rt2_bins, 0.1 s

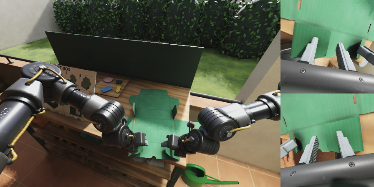R 430 -111 906, 36 37 -86, -3 -91 -41, 40. L 434 13 906, 33 -40 -86, -3 -91 41, 40. Base. Head 3 39. Camera 136 4 1457, 78 4 -63, 5 -100 0

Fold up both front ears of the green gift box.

0 128 128 126 128 128 128 162 128 127 126 128 128 128 162 128 128 128 128 128
